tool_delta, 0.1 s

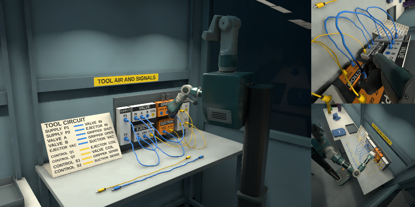R 121 453 1714, -12 78 61, -73 35 -59, 3, tips 18 33 107, 18 58 108, 7 45 63, -10 43 56, -22 42 51. Base. Camera 661, 0 21 98, 100 -1 0

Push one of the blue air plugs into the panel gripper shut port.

R495498503500500500497t500515491i503485490m500500499r500501499l500501500 B500500500
